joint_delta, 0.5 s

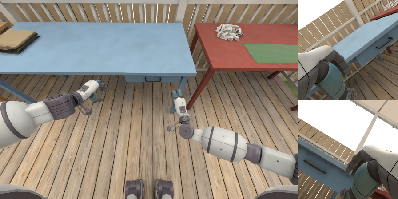R joints 43 51 -71 109 -77 -62 119, 629 -172 742, 86 8 -50, 50 5 87, 46, tips 21 25 153, 30 91 155, 6 91 155. L joints 46 77 -53 132 3 -42 74, 584 286 838, 33 -8 -94, -92 20 -34, 43, tips 22 -26 153, 30 -89 154, 6 -90 154. Torso joints 451. Base. Head 0 58. Camera 199 0 1393, 53 0 -85, 0 -100 0

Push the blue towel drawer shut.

R485556502572548513472500t500500500i500500500m500500500 L501500500500501499499501t500500500i500500500m500500501 B500500500 E500500
